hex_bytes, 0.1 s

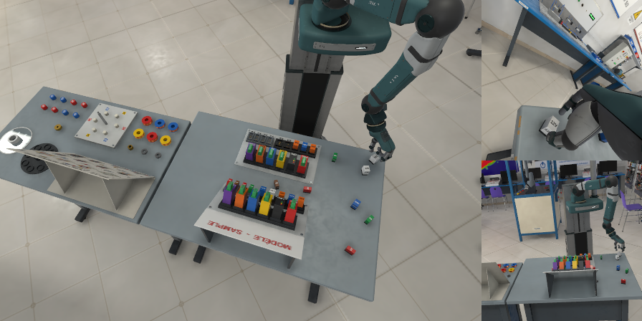R 509 991 607, -2 100 -1, 54 0 -84, 24, tips 15 19 124, 15 74 125, 7 43 74. Base. Camera 1044, -4 86 52, 100 5 0

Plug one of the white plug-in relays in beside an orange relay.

8027FA81B7F87F57F1C427FE8298008017E5800800800800800800800
